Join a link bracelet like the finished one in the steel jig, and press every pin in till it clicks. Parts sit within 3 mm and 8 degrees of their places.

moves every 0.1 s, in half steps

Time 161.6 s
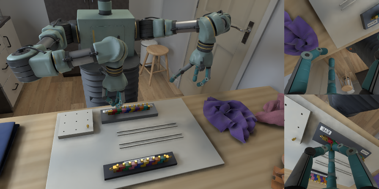C538 R478622392500600500597500524004t500489646i509505646m491505646e410573381 L563604412500600500403500476086t500611626i518490646m482490647e596558473

R498512506m507495495
R497512503
R497514503
R497514501
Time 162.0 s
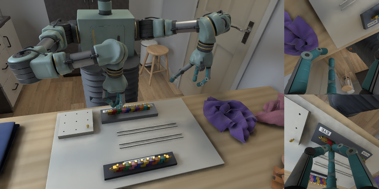C538 R478624392500600500597500524004t500490646i508505646m491505646e410575380 L563604412499600500403500476086t500611626i518490646m482490647e596558473

R497514501i494497497m507495496
R497498501
hold
hold
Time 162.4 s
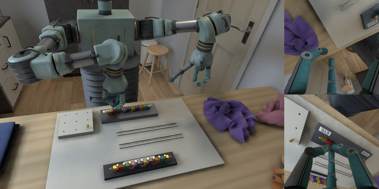C538 R478624392500600500597500524004t500490646i509505646m491505646e410575380 L563604412499600500403500476086t500611626i518490646m482490647e596558473

hold
hold
R497498503
hold
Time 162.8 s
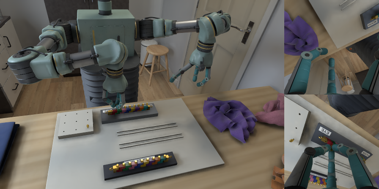C538 R478624392500600500597500524004t500490646i509505646m491505646e410575380 L563604412500600500403500476086t500611626i518490646m482490647e596558473

R497494503
R497488501
R496482499
R499478497
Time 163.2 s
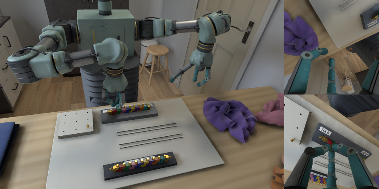C538 R478622392500600500597500524005t500490646i509505646m491505646e410574381 L563604412499600500403500476086t500611626i518490646m482490647e596558473

R499482497
hold
hold
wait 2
R497498503
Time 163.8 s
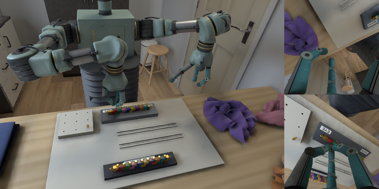C538 R478621391500600500597500524005t500490646i509505646m491505646e410572381 L563604412500600500403500476086t500611626i518490646m482490647e596558473

R496502505
R495506507
R496510505
R497512503
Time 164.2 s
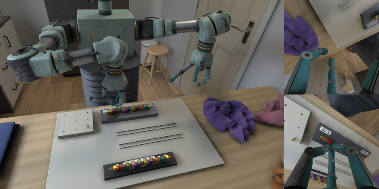C538 R478622392500600500597500524005t500490646i509505646m491505646e410573381 L563604412499600500403500476086t500611626i518490646m482490647e596558473

R497514503
R497514501
R497514501
R497514501
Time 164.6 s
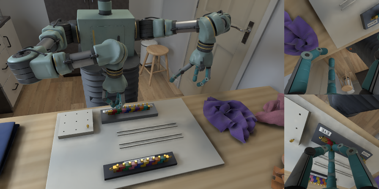C538 R478624392500600500597500524004t500490646i509505646m491505646e409575380 L563604412500600500403500476086t500611626i518490646m482490647e596558473

R497516501
R497496501i493496497m507496497
hold
hold
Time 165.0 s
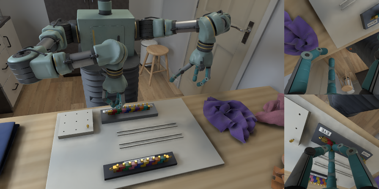C538 R478624392500600500597500524004t500490646i509505646m491505646e409575380 L563604412500600500403500476086t500611626i518490646m482490647e596558473

hold
hold
hold
R497494503
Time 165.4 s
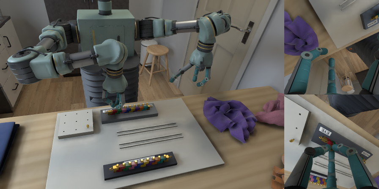C538 R478624392500600500597500524005t500490646i509505646m491505646e409575380 L563604412500600500403500476086t500611626i518490646m482490647e596558473

R497488501
R498480499
R499474497
R499478497
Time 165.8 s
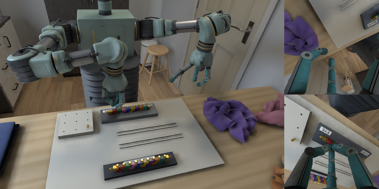C538 R478622392500600500597500524005t500490646i509505646m491505646e409573381 L563604412500600500403500476086t500611626i518490646m482490647e596558473

hold
hold
hold
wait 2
R499502504
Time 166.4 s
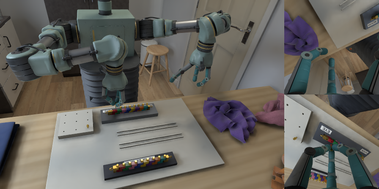C538 R478620391500600500597500524005t500490646i509505646m491505646e410572381 L563604412499600500403500476086t500611626i518490646m482490647e596558473

R498506506
R500512506
R498512506
R499514504i492496495
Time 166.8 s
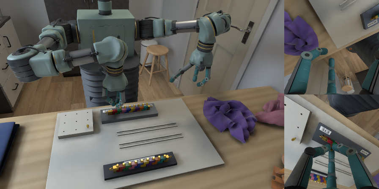C538 R478622392500600500597500524005t500490646i509505646m491505646e410573381 L563604412500600500403500476086t500611626i518490646m482490647e596558473

R497514503
R497514501
R497514501
R496512500
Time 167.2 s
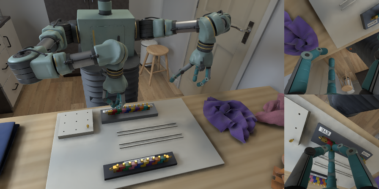C538 R478624392500600500597500524004t500490646i508505646m491505646e410575380 L563604412500600500403500476086t500611626i518490646m482490647e596558473

R496512500
R496512500
R497512501
hold
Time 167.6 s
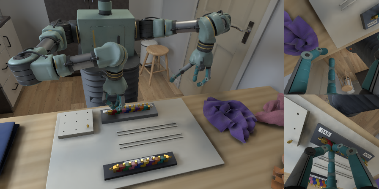C538 R478626392500600500597500524004t500490646i508505646m491505646e409576380 L563604412500600500403500476086t500611626i518490646m482490647e596558473

hold
hold
hold
Rt500504498i495497497m506496497
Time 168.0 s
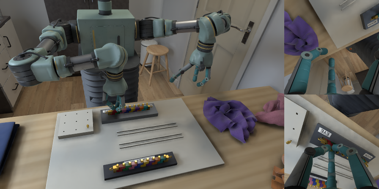C538 R478627392500600500597500524004t500490646i508505646m491505646e409577380 L563604412499600500403500476086t500611626i518490646m482490647e596558473

Rt500502499i498499499m502499499
Rt500499500i501500500m499500500
Rt500498500i501501500m498501500
Rt500497500i502502500m497502500
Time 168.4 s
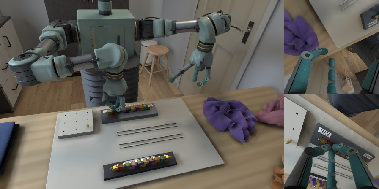C538 R478627392500600500597500524007t500488646i510505646m489506647e409577380 L563604412499600500403500476086t500611626i518490646m482490647e596558473

Rt500496500i503502500m497502500
Rt500497500i504502500m497502500
Rt500498500
R496494500t500498500i503501500m498501500
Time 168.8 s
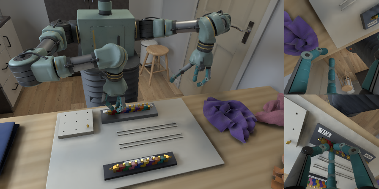C538 R478627392500600500597500524015t500484646i513508646m486508646e409577380 L563604412500600500403500476086t500611626i518490646m482490647e596558473

R489478496t500498501
R479462488i501501501
R453462465
R427474445
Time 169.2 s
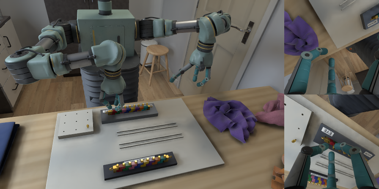C538 R475623390500600500597500524019t500482647i515509647m485508646e407574380 L563604412499600500403500476086t500611626i518490646m482490647e596558473

R405488428
R395496420
R396500423
R405504428
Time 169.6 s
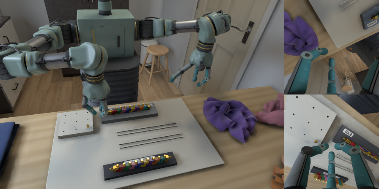C538 R461622378500600500597500524019t500482647i515509647m485508647e391572382 L562604412500600500403500476086t500611626i518490646m482490647e596558473

R430514448
R456524469
R478524485
R491518495
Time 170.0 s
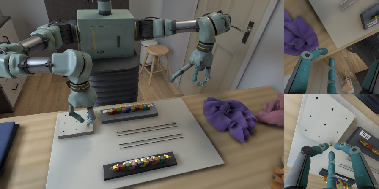C538 R452625371500600500597500524019t500482647i515509647m485508647e383573383 L562604412500600500403500476086t500611626i518490646m482490647e596558473

R496508499
hold
hold
hold
R497512501
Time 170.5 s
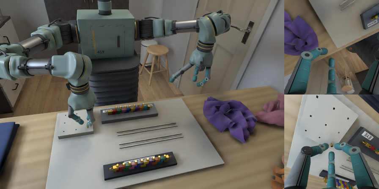C538 R452627371500600500597500524019t500482647i515509647m485508647e383574383 L563604412500600500403500476086t500611626i518490646m482490647e596558473

R497526501
R497532501
R499528502
R499516502
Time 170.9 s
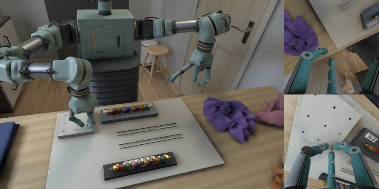C538 R452631371500600500597500524019t500482647i515509647m485508647e383577383 L563604412500600500403500476086t500611626i518490646m482490647e596558473

R499508502
hold
hold
hold
Rt500505500i496497500m504498500
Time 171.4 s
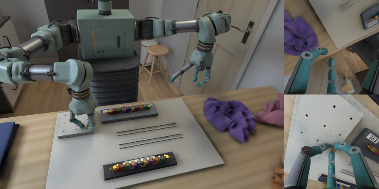C538 R452632371500600500597500524019t500482647i515509647m485508647e383578383 L563604412500600500403500476086t500611626i518490646m482490647e596558473

Ri495497500
Rt500506500i495497500m504498500
Rt500506500i495497500m505498500
Rt500505500i495497500m504498500
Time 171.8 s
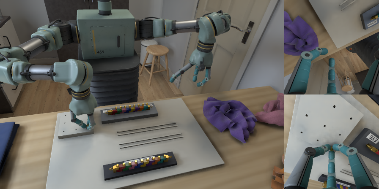C538 R452632371500600500597500524007t500489647i510506647m489506647e383578383 L563604412500600500403500476086t500611626i518490646m482490647e596558473

Rt500501499i498499499m501499499
Rt500504497i494497496m505497497
Rt500507495i490494493m509495494
Rt500507496i491495494
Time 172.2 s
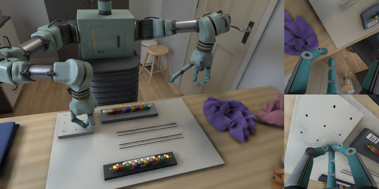C538 R452632371500600500597500524005t500490646i508505647m490506646e383578383 L563604412500600500403500476086t500611626i518490646m482490647e596558473

Rt500506497i492495495
R497492501m508495496
R497474501
R500450504
